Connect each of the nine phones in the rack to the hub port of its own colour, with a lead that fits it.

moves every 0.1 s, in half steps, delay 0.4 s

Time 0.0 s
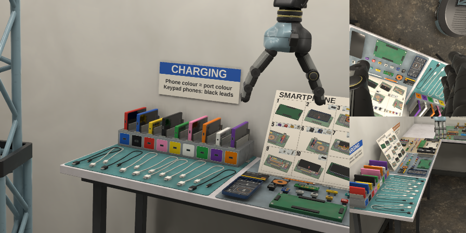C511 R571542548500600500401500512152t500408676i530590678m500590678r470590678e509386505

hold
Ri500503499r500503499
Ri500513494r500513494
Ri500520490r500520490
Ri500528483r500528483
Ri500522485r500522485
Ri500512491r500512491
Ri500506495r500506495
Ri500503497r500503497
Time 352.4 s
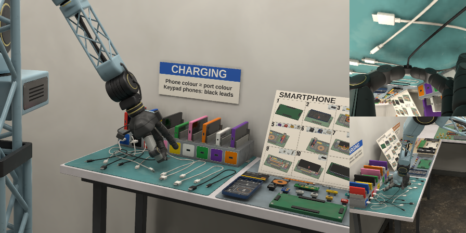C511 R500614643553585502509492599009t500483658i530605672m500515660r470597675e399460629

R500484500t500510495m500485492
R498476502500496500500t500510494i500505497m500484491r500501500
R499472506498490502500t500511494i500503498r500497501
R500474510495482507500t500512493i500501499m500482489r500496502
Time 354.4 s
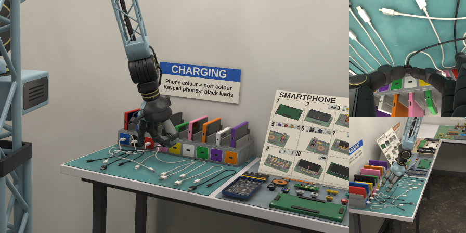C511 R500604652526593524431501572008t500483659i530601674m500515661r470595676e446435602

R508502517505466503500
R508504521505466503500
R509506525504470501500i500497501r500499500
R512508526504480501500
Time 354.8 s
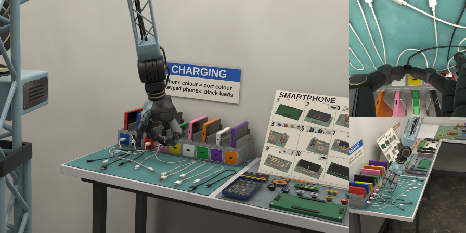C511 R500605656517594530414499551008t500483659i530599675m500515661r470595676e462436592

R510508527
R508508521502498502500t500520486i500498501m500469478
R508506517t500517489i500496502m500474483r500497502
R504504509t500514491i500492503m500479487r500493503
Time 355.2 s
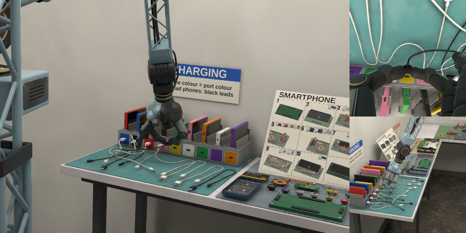C511 R502606661510593535405498532008t500483659i530596676m500515661r470594676e478442582

Rt500511493i500495502m500483490r500495502
Ri500499500r500499500
Ri500504499r500504499
Ri500509496r500509496
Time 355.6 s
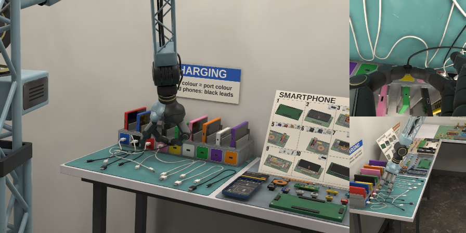C511 R503607665509593536405497531008t500483659i530593677m500515661r470593677e481445581

Ri500519490r500519490
Ri500519489r500519489
Ri500519489r500519489
Ri500516489r500516489
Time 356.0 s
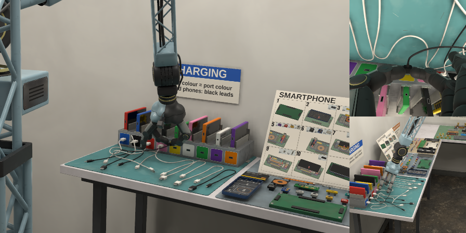C511 R503607665509593536405497531008t500483659i530593677m500515661r470593677e481445581

Ri500513490r500513490
Ri500510491r500510491
hold
hold
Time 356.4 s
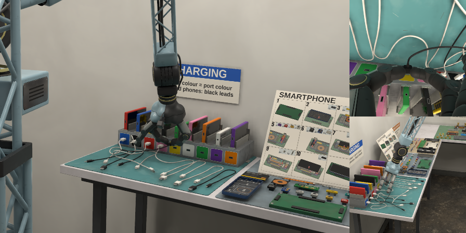C511 R503607665509593536405497531008t500483659i530614665m500515661r470614665e481445581

hold
R501506504
R500512508
R501520514
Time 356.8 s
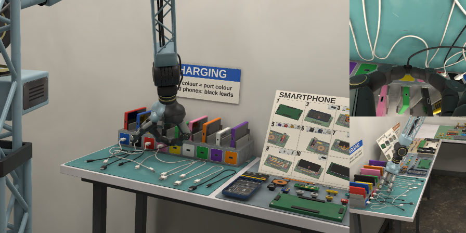C511 R503607665509593536405497531008t500483659i530626655m500515661r470626655e481445581

R502524518502502498500
R503526522
R501522524502502498500
R506514517
R505506513
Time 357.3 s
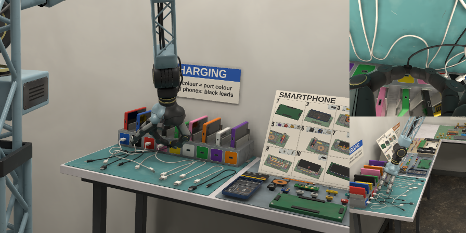C511 R504610667509593536405497531008t500483659i530626655m500515661r470626655e481449585

R503502505
R502500502
hold
hold
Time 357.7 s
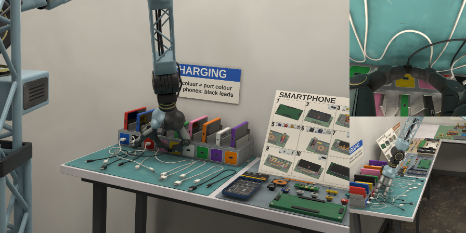C511 R505614671510592537405498532008t500483659i530626655m500515661r470626655e480452589

hold
hold
hold
R500500500
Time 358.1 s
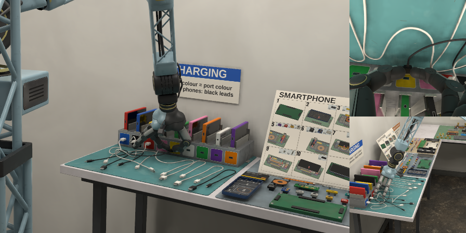C511 R505615672510592537405498532008t500483659i530626655m500515661r470626655e480453589

hold
hold
hold
hold
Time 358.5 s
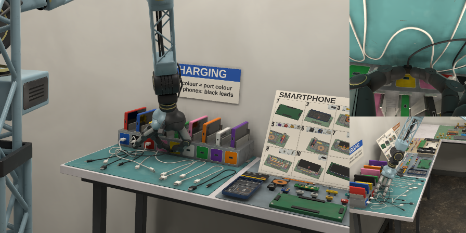C511 R505615672510592537405498532008t500483659i530626655m500515661r470626655e480453589

hold
hold
hold
hold
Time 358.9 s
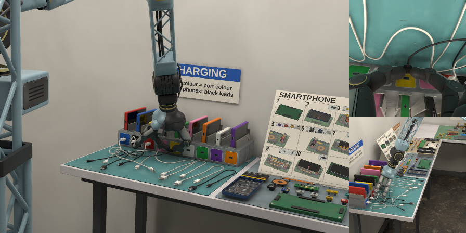C511 R505615672510592537405498532008t500483659i530626655m500515661r470626655e480453589

hold
hold
hold
hold
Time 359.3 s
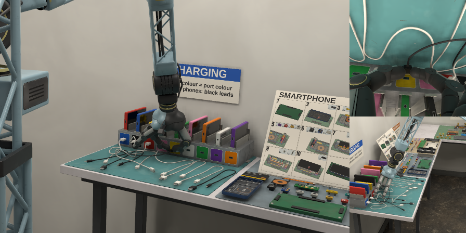C511 R505615672510592537405498532008t500483659i530626655m500515661r470626655e480453589

hold
R503498505500502498500
R504496509
R504496511
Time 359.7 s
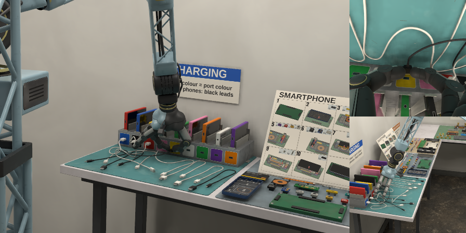C511 R505615672510592537405498532008t500483659i530626655m500515661r470626655e480453589

R504496509498500498500
R504498507
R500500508
R503502504
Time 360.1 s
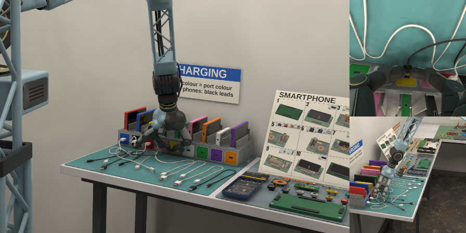C511 R506614673512592537406499533008t500483659i530626655m500515661r470626655e479453590

R503500504
R501500504
R501500504
R501500504
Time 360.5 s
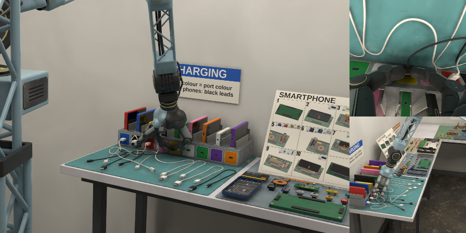C511 R506614675512593536406500533008t500483659i530626655m500515661r470626655e479453590

R503500504
R503498505498500500500
hold
R503500505
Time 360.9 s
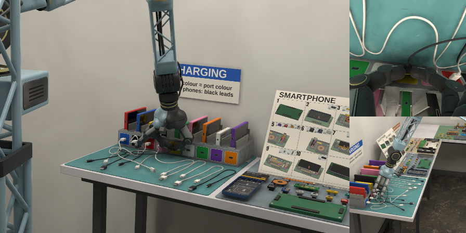C511 R507614675512593536406500533008t500483659i530626655m500515661r470626655e479454590

Rr500499502
Rr500495506
Rr500494506
hold
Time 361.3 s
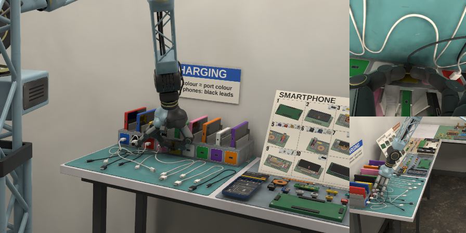C511 R507614676512593535405500533008t500483659i530626655m500515661r470626655e480454590

R500500502498502500500
R500500502496502499500r500504496
R500500502493502495500
R500500502493502495500
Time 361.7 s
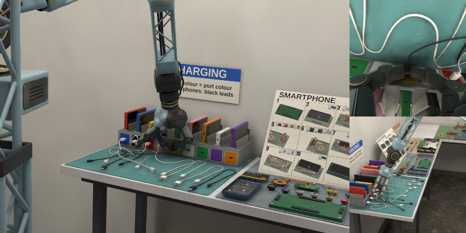C511 R507614676512593535405500532008t500483659i530626655m500514661r470624658e481454589

R500498502493502495500r500506494
R500500502493502495500r500506494
R499500504495502495500r500506494
R499498504497502496500r500503497
